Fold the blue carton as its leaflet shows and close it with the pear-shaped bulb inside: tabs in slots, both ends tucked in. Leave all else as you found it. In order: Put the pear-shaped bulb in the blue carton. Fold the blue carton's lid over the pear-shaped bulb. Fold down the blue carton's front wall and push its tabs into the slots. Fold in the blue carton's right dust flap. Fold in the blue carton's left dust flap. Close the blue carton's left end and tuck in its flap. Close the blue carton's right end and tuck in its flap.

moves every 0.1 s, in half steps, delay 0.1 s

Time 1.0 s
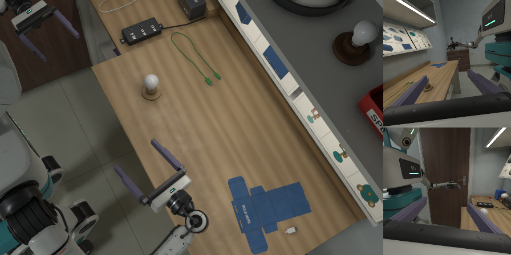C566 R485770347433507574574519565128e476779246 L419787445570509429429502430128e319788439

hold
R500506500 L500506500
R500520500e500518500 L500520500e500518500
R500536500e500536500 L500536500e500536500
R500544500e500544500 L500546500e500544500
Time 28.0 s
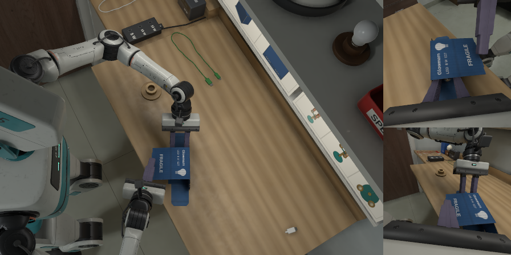C566 R498823358515553583599497484000e469779230 L522836366501582443400500498034e460782447

R528532501500500482500e496516504
R534524500499500486500e503508506
R538514500499500492500
R536506500 L494542501504500502500
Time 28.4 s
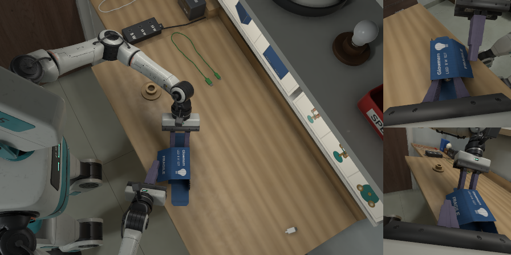C566 R503830358522550584597484484000e468783231 L522836366501582443400500498034e460783447

R526502499 L494540501492500503500
R518500500 L494540503482502502500
R514502499 L492540503476500502500
R514504499 L494540503478500502500
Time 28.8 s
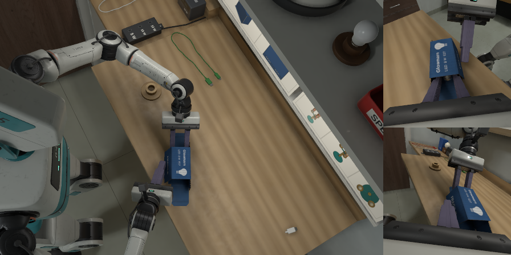C566 R509830358523550584597483484000e470781232 L522836366501574433400500498034e456787449

R514506501 L494540503490500503500
R514506501
R512506499
R510504499 L490542503508500503500
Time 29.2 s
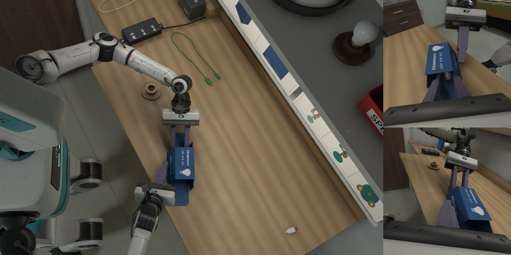C566 R511831358522550584597483484000e471780233 L522835366501566425400500498034e454789449

R508504499
hold
hold
R506502499 L488540505500500502500
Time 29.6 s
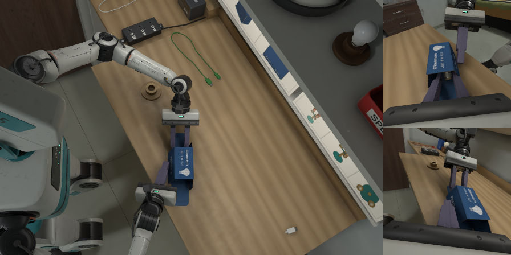C566 R511831358522550584597483484000e472780233 L522835366502566425400500498034e454789450

R508502499 L488540505490502503500
R508500501 L488540505488502503500
R508500499 L486540505490502503500
R508502499 L487540507496502502500
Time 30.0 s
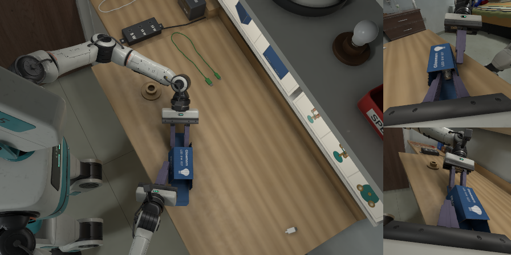C566 R511832358522550584597483484000e472780233 L522835366502558418400500498034e452792450

R508508499 L488542505506502503500
R506510499 L488542505515502505500
R506514499 L488542503521502504500
R506516499 L488542503524502503500
